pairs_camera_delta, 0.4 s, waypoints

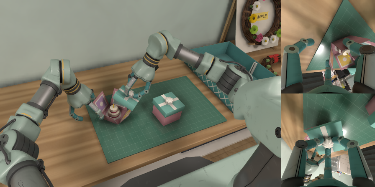R -40 -4 924, -48 74 47, 37 66 -65, 27, tips 0 -22 146, 19 10 147, -18 10 146. L -193 74 910, 27 60 75, 10 -79 60, 84, tips 0 52 146, 43 -25 147, -43 -25 147. Base. Camera 1540, 7 -73 -68

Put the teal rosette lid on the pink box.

R: position x=-11 y=-1 z=-6 grip=-15 thumb thumb_x=+0 thumb_y=+7 thumb_z=-2 index index_x=-8 index_y=-6 index_z=-3 middle middle_x=+6 middle_y=-5 middle_z=-3 | L: position x=+7 y=-2 z=+3 rotation rx=+1.0 ry=+2.0 rz=-1.3 grip=-13 thumb thumb_x=+0 thumb_y=-8 thumb_z=+0 index index_x=-6 index_y=+3 index_z=+0 middle middle_x=+6 middle_y=+3 middle_z=+0 | base forward=+0 left=+0 turn_left=+0.0
